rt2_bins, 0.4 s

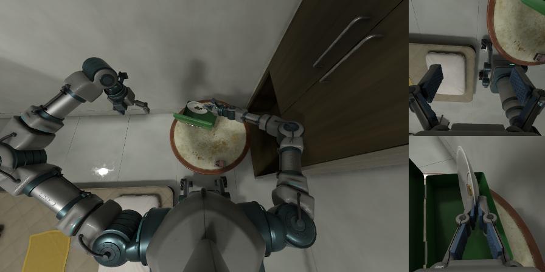R 696 -40 666, 54 70 -47, 83 -53 18, 3. L 508 281 936, 0 0 -100, 0 -100 0, 96. Camera 180 -2 1460, 36 -2 -93, -6 -100 0

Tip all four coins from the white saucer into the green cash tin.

0 116 134 131 92 94 158 255 128 128 128 128 128 128 0
